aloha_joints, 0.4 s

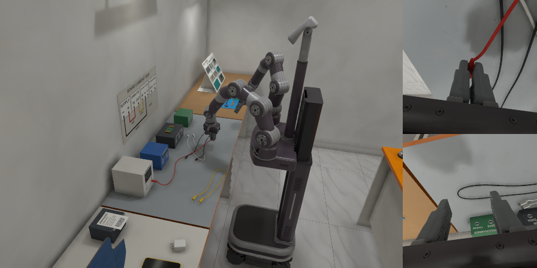R joints 49 -16 33 131 53 24 -97, 291 -347 960, 43 0 -90, 0 100 0, 60. L joints -28 23 34 87 28 35 -100, 399 -62 870, -7 -27 -96, 97 -26 0, 9. Torso joints 656. Base. Camera 72 1585 1869, 21 -84 -50, -97 -25 2
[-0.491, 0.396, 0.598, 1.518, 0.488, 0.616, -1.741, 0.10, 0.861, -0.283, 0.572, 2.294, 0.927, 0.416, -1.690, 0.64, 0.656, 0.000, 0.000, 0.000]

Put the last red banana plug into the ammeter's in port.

[-0.289, 0.226, 0.669, 1.711, 0.573, 0.476, -1.604, 0.00, 0.861, -0.284, 0.573, 2.294, 0.927, 0.416, -1.690, 0.64, 0.656, 0.000, 0.000, 0.000]
